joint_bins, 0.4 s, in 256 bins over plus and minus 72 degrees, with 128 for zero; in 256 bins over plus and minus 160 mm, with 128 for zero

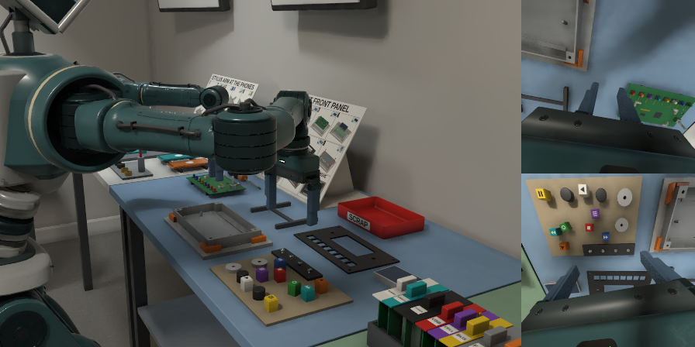R joints 91 74 -91 113 -89 90 -141, 403 -347 128, 0 0 -100, 0 100 0, 110. L joints 83 22 -87 80 84 -90 46, 519 83 87, -1 0 -100, 20 98 0, 34. Torso joints 380. Base. Camera -311 -1129 507, 61 75 -27, 78 -63 0

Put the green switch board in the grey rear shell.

128 128 128 128 128 128 128 255 130 118 129 84 129 130 94 80 127 128 128 128
